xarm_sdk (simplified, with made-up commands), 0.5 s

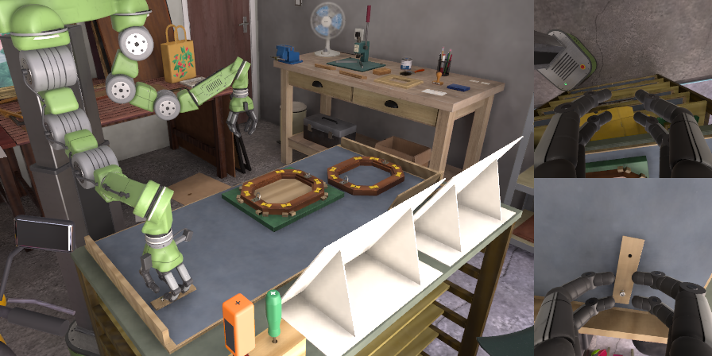R 529 -429 910, 0 0 -100, 95 -31 0, 20, tips 19 -17 131, 18 19 130, -18 19 131, -18 -19 130. L 368 423 985, 0 0 -100, 67 75 0, 32, tips 19 24 146, 18 -24 147, -18 -24 147, -18 24 147. Base. Camera 1038 -1098 1633, -31 83 -46, 94 34 -2
right.set_servo_cartesian([529.4, -429.3, 910.2, 179.9, -0.1, 71.9])
right.set_gripper_position(138)
right.move_thumb(18.8, -17.5, 130.5)
right.move_index(18.4, 19.0, 130.5)
right.move_middle(-18.4, 19.1, 130.5)
right.move_ring(-18.4, -19.3, 130.5)
left.set_servo_cartesian([368.1, 423.2, 984.7, 180.0, 0.2, 138.3])
left.set_gripper_position(218)
left.move_thumb(18.8, 24.1, 146.5)
left.move_index(18.4, -24.2, 146.7)
left.move_middle(-18.4, -24.0, 146.6)
left.move_ring(-18.4, 24.4, 146.6)
base.move(0.0, 0.0, 0.0)

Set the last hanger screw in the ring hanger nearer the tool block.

right.set_servo_cartesian([527.4, -430.6, 898.7, 179.9, -0.1, 71.9])
right.set_gripper_position(54)
right.move_thumb(18.8, -12.1, 130.4)
right.move_index(18.4, 10.2, 130.5)
right.move_middle(-18.4, 10.2, 130.5)
right.move_ring(-18.4, -10.5, 130.5)
left.set_servo_cartesian([368.1, 423.1, 984.8, 180.0, 0.2, 138.3])
left.move_index(18.4, -24.4, 146.0)
left.move_middle(-18.4, -23.9, 146.6)
left.move_ring(-18.4, 24.9, 146.5)
base.move(-0.1, 0.0, 0.0)
